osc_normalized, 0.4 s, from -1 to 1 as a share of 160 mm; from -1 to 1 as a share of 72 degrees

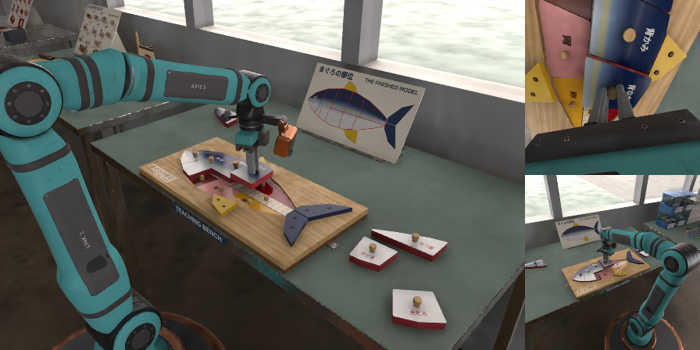R 506 -79 74, 0 0 -100, 98 20 0, 15. Base. Camera -371 -709 663, 72 49 -49, 55 -83 -3

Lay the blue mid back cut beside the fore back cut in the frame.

[0.003, 0.009, -0.032, 0.000, 0.000, 0.000, 1.00, 0.000, 0.000, 0.000]
